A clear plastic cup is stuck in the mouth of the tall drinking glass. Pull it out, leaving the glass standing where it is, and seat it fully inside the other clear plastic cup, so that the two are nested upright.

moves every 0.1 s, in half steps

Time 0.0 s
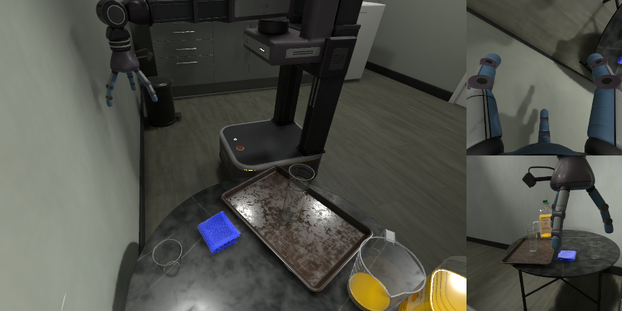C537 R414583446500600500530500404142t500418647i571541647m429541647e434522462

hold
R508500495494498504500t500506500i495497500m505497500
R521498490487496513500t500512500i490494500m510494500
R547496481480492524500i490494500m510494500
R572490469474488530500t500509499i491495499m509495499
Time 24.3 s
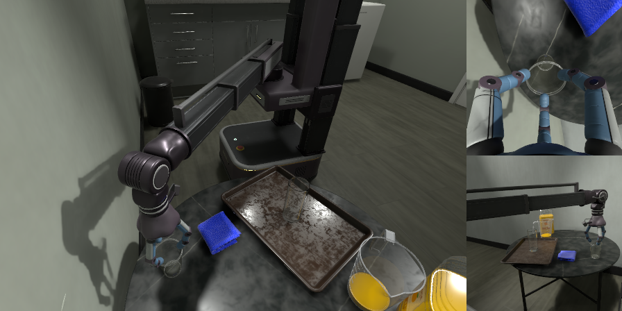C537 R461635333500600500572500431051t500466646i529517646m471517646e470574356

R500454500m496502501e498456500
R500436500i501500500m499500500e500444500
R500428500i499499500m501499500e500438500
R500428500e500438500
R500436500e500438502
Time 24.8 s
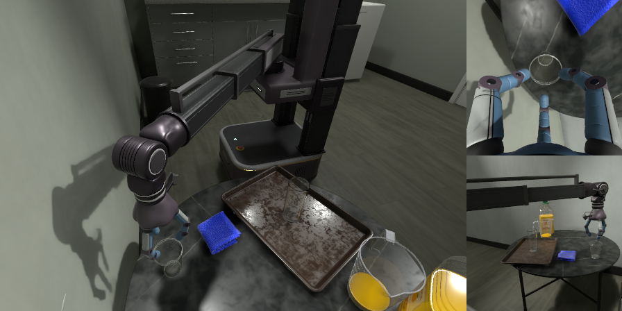C537 R461625333500600500572500431054t500466646i531517647m469518647e470563356

R500452500e500452502
hold
hold
hold
hold
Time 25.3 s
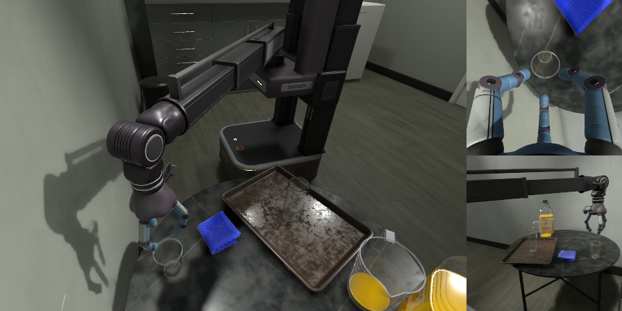C537 R461619333500600500572500431053t500466646i530517647m470517647e470557356

R502500506494500502500t500494501i505503500m495503500
R505498512486500505500t500488501i510506500m491506500
R510496521476500508500t500484501i514508500m486508500
R512492531467500512500t500482500i516509500m484509500
R515486537461500515500t500482500i517510500m483510500
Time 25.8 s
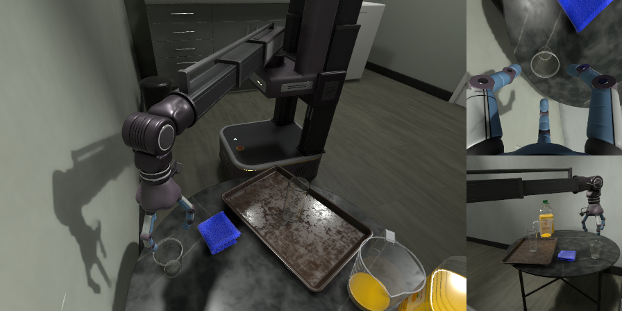C537 R462618336495599488572495431088t500447647i545526647m455526647e473557364

R515480543457500517500t500482499i517510499m483510499
R517474543457500517500t500482499i517510499m483510499
R517470543457500515500t500483499i516510499m484509499
R515470537465500513500t500487501i513508500m487508500
R510474529473500510500t500492501i508505500m492505500
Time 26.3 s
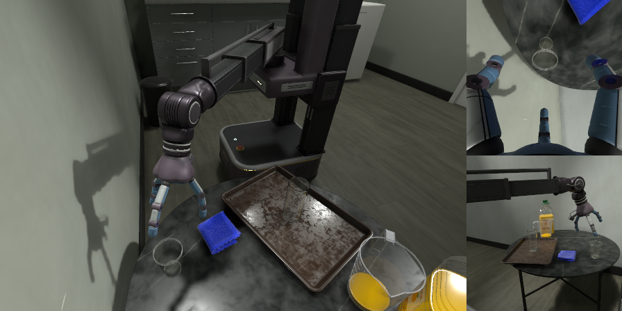C537 R465613343485591461573484434142t500421647i569540646m431540647e482557388

R505484520482500507500t500495500
R503492510
hold
hold
hold
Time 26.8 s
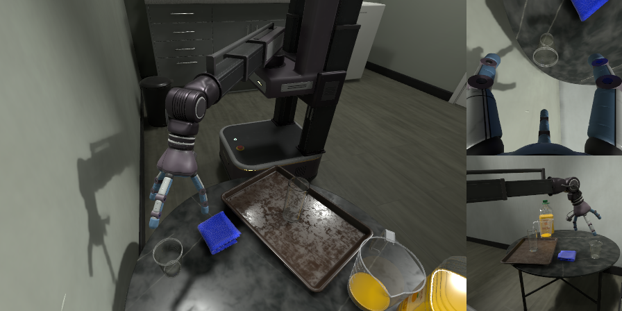C537 R465612344483588456574482435142t500418647i571541646m429541647e485557395

hold
hold
hold
hold
hold
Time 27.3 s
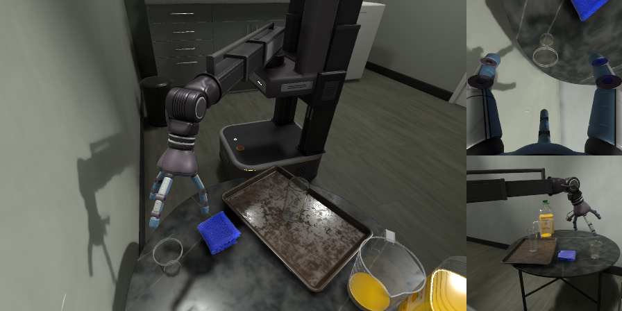C537 R465612344483588456574482435142t500418647i571541646m429541647e485557395

done
